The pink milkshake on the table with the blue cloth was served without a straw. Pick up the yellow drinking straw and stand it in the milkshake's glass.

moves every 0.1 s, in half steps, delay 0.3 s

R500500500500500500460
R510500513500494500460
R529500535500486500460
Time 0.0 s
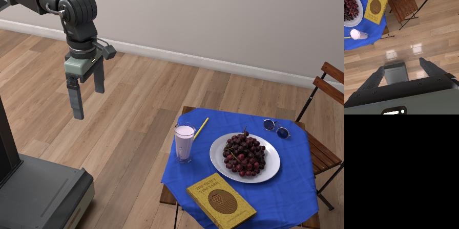C539 R451656449500600500470500405110e433589466

R546500558499478502460
R560500573499472502470
R566500581500468500500
R568500585502468501500
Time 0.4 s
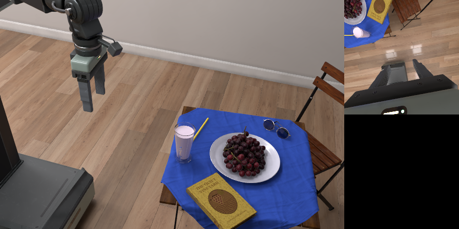C539 R457656455499600500479499402058e438589472

R568500585502468501500
R568500582500468500500
R568500582500468500500
R570500584500468500500
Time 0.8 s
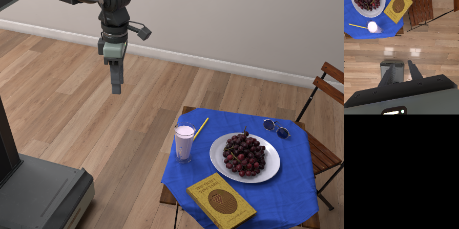C539 R472656473498600499502499400040e451589487

R571500585500468500500
R568500582502470501500
R568500582502470501500
R570500584500470500500
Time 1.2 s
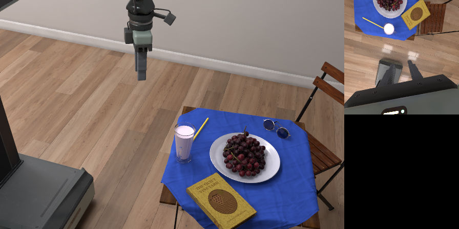C539 R487656490498600498526498403040e465589502

R570500584500470500500
R570500584500472500500
R569500581500472500500
R571500582502472501500
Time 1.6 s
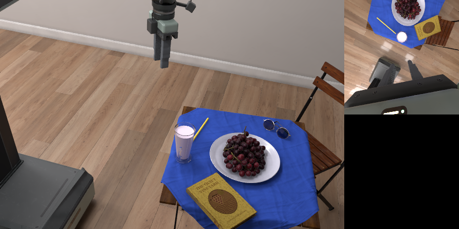C539 R502656508497600497547499412040e479589517

R571500582502472501500
R569500581500474500500
R569500581500474500500
R569500581500474500500
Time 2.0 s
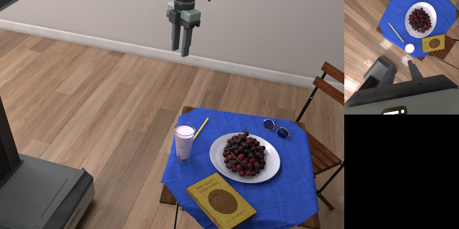C539 R517656526496600496564500423040e494589532

R571500582500476500500
R571500582500476500500
R569500581500476500500
R569500581500476500500
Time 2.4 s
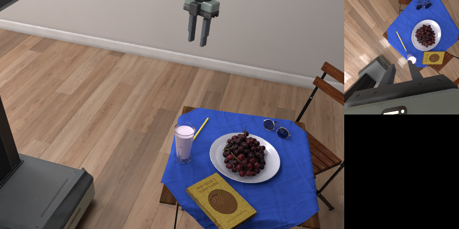C539 R532656543496600495577500436040e509589548

R561500572500480500500
R547500556500484500500
R528500532
R510500513501496498500
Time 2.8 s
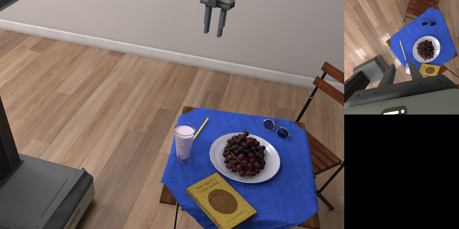C539 R546656559496600494587500450040e524589563

hold
hold
hold
R500502500
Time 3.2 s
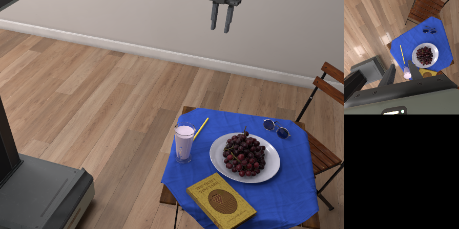C539 R550656564497600494589500454040e527589567

R500506500
R500514500e501514498
R500522500e501522498
R500528500e501528498
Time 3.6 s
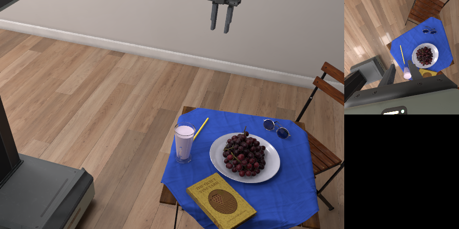C539 R550657563497600494589500454040e527590567

R500534500e501534498
R500540500e501540498
R500548500e501542498
R500554500e501546498
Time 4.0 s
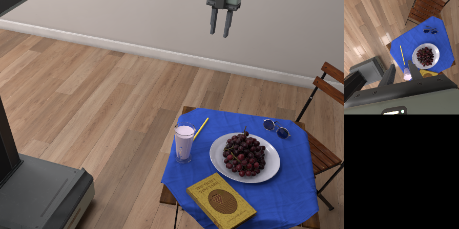C539 R550662563497600494589500454040e527595567

R500558500e500546497
R500560500e501546498
R500558500e501546498
R500558500e501546498
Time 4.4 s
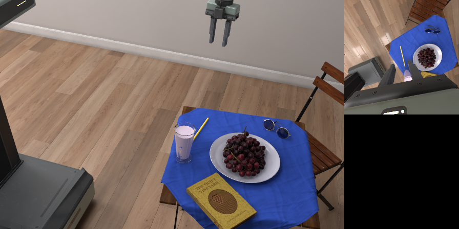C539 R550672563497600494589500454040e527605567

R500556500e501544498
R498558499e501546498
R500558500e501546498
R500558500e501546498
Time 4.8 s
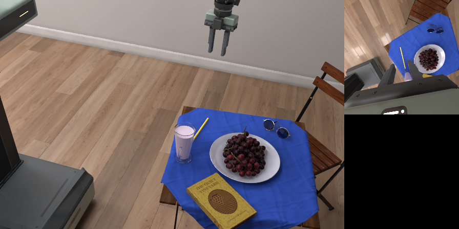C539 R550682563497600494589500454040e527615567

R500558500e500546500
R500558500e500544500
R500558500e500544500
R500560500e500544500
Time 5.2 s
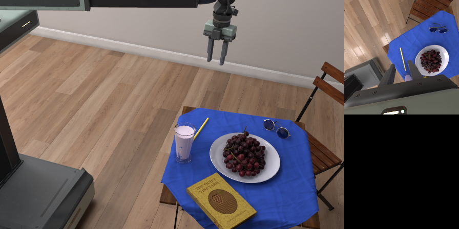C539 R550692563497600494589500454040e527625567

R500558500e500546500
R500558500e500546500
R500558500e500546500
R499558502e500544500
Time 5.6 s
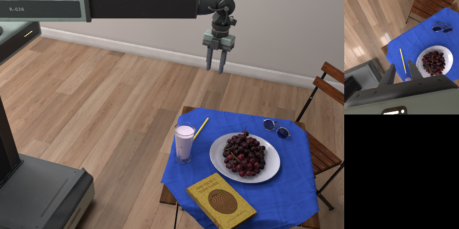C539 R550702563497600494589500454040e527635567

R499560502e500546500
R500558500e501544498
R500558500e501544498
R500558500e501546498
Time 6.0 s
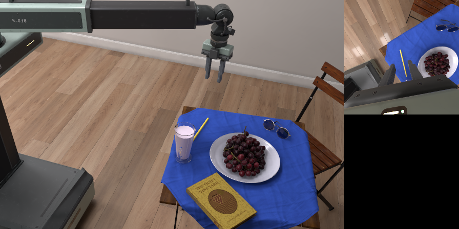C539 R550712564497600494589500454040e527645567

R500560500e501546498
R500558500e501544498
R500558500e501544498
R500558500e501544498
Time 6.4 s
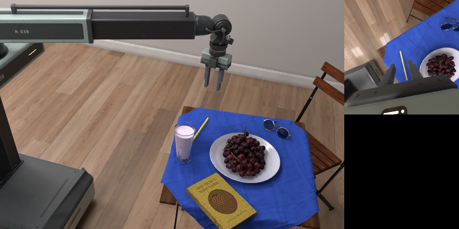C539 R550722563497600494589500454040e527655567

R500556500e501544498
R498556499e501546498
R500558500e501546498
R500558500e501546498
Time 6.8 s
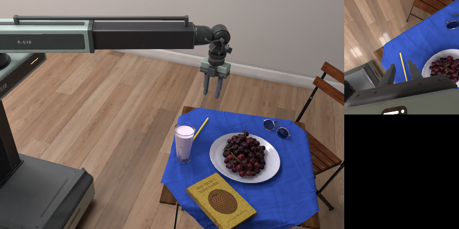C539 R550732563497600494589500454040e527665567

R500556500e501544498
R500552500e502546501
R500546500e502546501
R500536500e502536501
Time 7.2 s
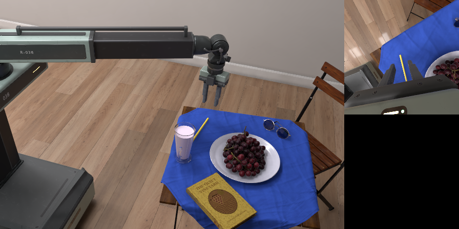C539 R550742563497600494589500454040e527675567

R500524500e502524501
R500512500e500514500
R500506500e500506500
hold
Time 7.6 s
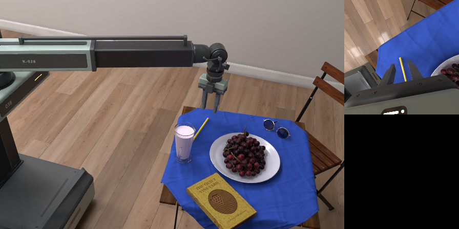C539 R550750563497600494589500454040e527683567

hold
R498500499500500500477
R493500492
R488500486
R491500488
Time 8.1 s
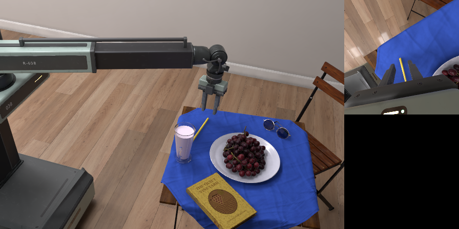C539 R550751563497600494589500454040e527684567

hold
hold
hold
hold
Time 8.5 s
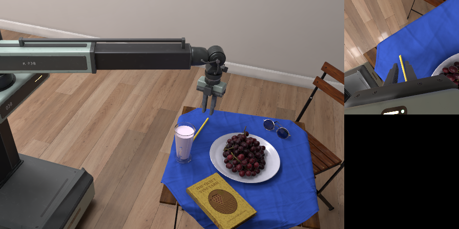C539 R549751561497600494589500454017e525684565

hold
R500504500
R500518500e500518500
R500536500e500534500
R500548500e500544500
R500546500e500546500
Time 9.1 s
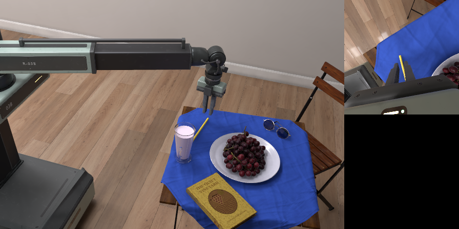C539 R549752561497600494589500454017e525685565

R499538502e500538500
R499522502e500524500
hold
hold
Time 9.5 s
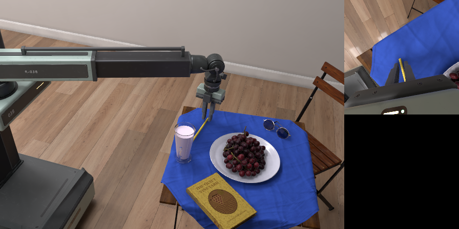C539 R548761561497600494589500454017e525695565

hold
hold
R500500500500500500491
hold
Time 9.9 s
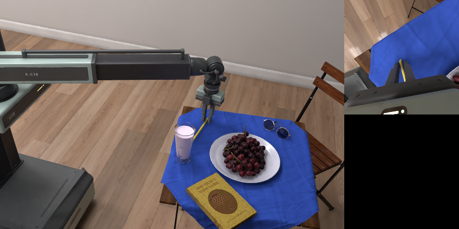C539 R548762561497600494589500454017e525695565

hold
hold
hold
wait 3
R501498498493504490500
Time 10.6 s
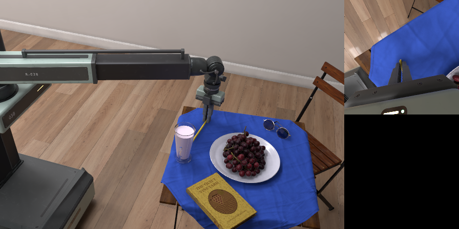C539 R548762561497600494589500454007e525695565

R504496495486506479500
R504490495481508473500
R505486494482510468500
R505480494483512467500
R506474492483512467500
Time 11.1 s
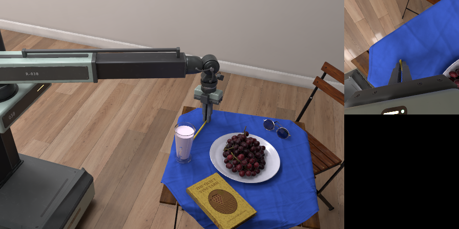C539 R549762561509598485586485452007e518695570

R507468490483512467500
R506464492484512465500
R504460491487514465500
R504456488488514466500
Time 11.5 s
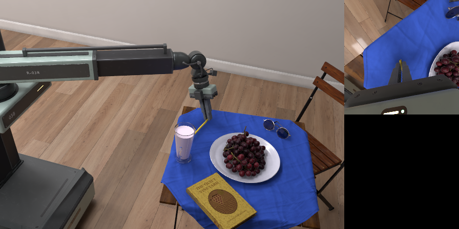C539 R550757559530591471575459448007e505695576

R504452488490514464500
R504450488491514466500
R502448484492514464500
R498446483494514465500
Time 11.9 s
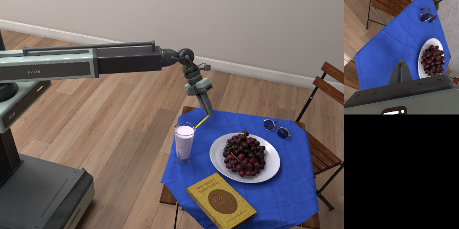C539 R551748557548578459556437446007e494695581

R495444481495516464500
R493442480495516464500
R490440477495516464500
R485440476497516465500
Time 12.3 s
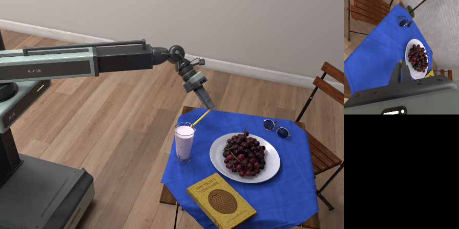C539 R551737553561561450532423444007e485695583

R482438474498516463500
R476438472497516465500
R472436468497518465500
R469438468497518465500
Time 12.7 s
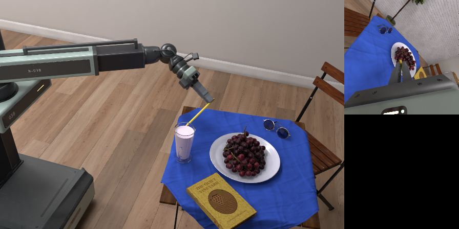C539 R548725548568543441504417444007e477695583

R466436469498518463500
R462436468498516463500
R459436468497516465500
R456436466497516465500
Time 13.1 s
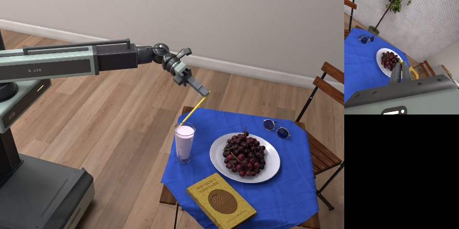C539 R541712542569524432476419447007e470695583

R456438469498516463500
R456440469498516463500
R458442470498514463500
R458444470499512462500
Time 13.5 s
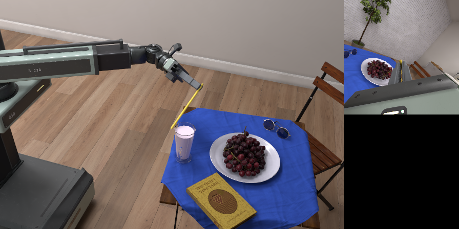C539 R532699535565505424450428452007e464695581

R459446471500512460500
R462450471502510461500
R468456473504508462500
R471462475504506462500
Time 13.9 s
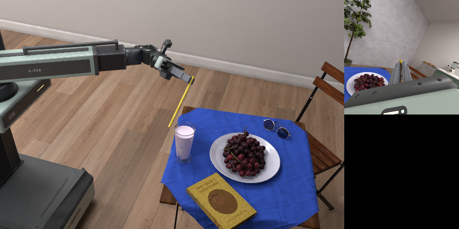C539 R523687529557488419428445457007e460695579

R476468479506506462500
R480472480509504462500
R486478482509502462500
R491484486510502464500
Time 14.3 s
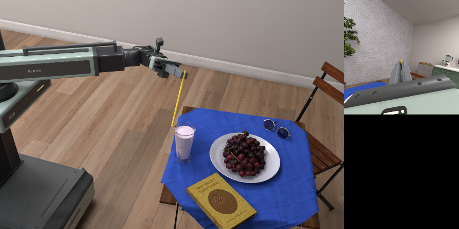C539 R517680524548476416414469460007e460695577

R496492489510502470500
R498496493509500479500
hold
R498498499500500497500
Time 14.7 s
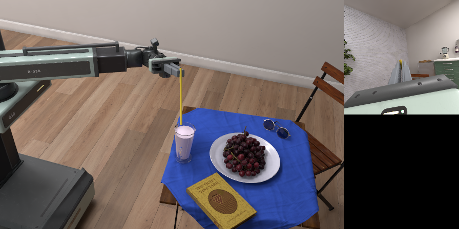C539 R515676521540471413409495460007e463695576

hold
hold
R505520486508500503500
R511542473517500508500
R517562458524500511500
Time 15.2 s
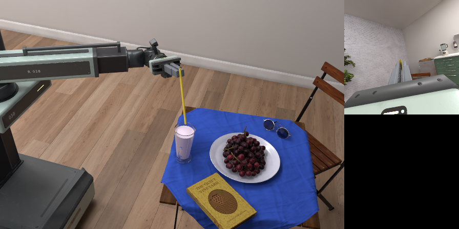C539 R515676521539471413409500459007e463695575

R523574450530500513500
R525580448532500514500
R521582453532500514500
R519582459532500514500
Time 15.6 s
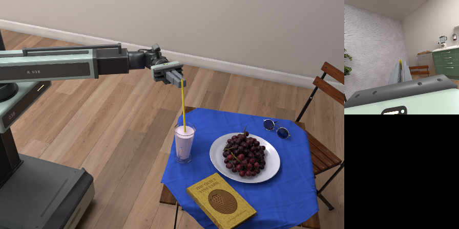C539 R518687512540488409409500459007e466695571

R516580462532500514500
R512566471526500512500
R508546483518500509500
R505524494
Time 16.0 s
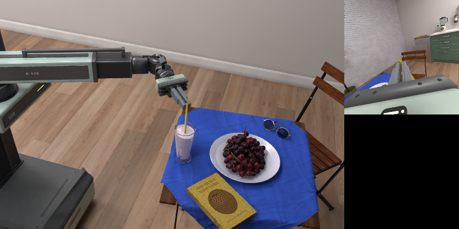C539 R522704503540512409408500460007e470695563

R501510498
hold
R498502499500500500500
R498500499500500500533
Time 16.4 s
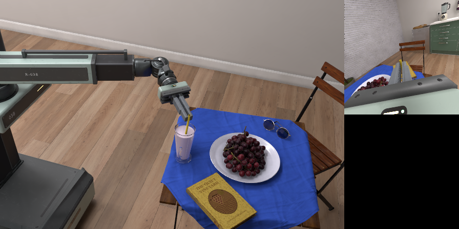C539 R523710501539522411408500460007e472695560

hold
hold
hold
hold
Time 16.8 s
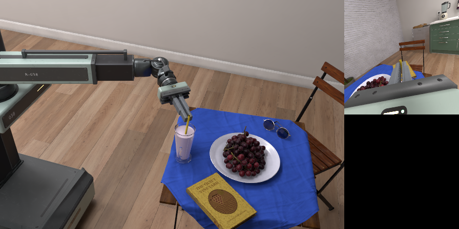C539 R523710501539522411409500460007e471695560

hold
R499500504
R488500526
R475500552
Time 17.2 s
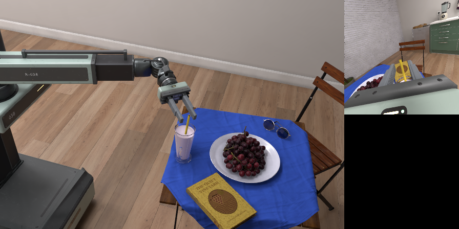C539 R523710501539522411408500460040e471695560

R465500579
R460500588
R464500580
R472500557500500500500
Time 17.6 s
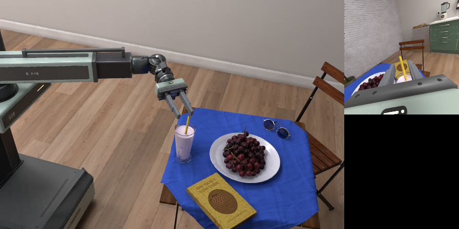C539 R519710511540522411409500459040e467695568

R485500529
hold
hold
hold
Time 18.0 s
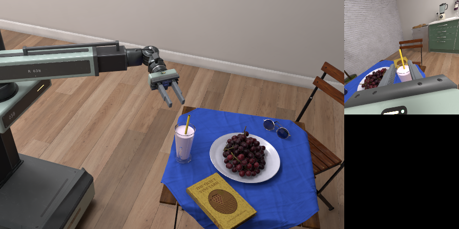C539 R513710523540522411409500459040e461695579

hold
hold
R500500500
hold
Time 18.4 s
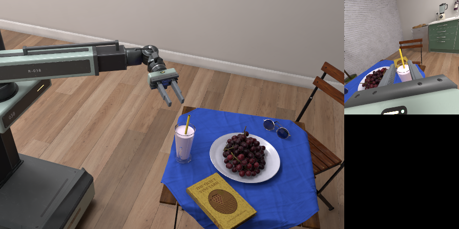C539 R513710523540522411409500459040e461695579

hold
hold
hold
hold
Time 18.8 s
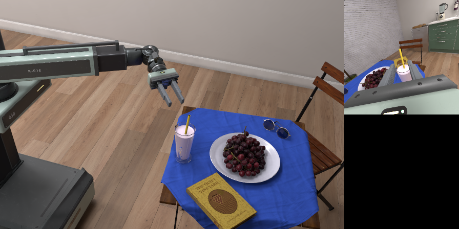C539 R513710523540522411409500459040e461695579

hold
hold
hold
hold
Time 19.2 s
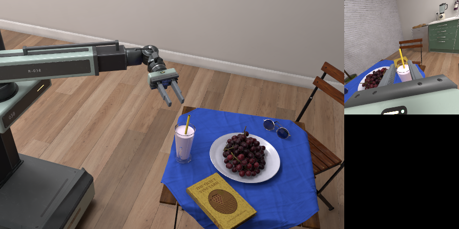C539 R513710523540522411409500459040e461695579

hold
hold
hold
hold
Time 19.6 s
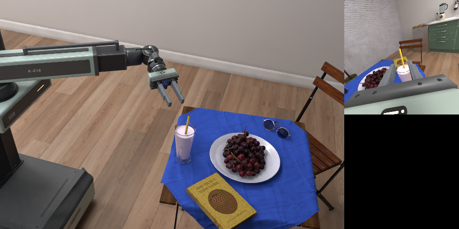C539 R513710523540522411409500459040e461695579

done
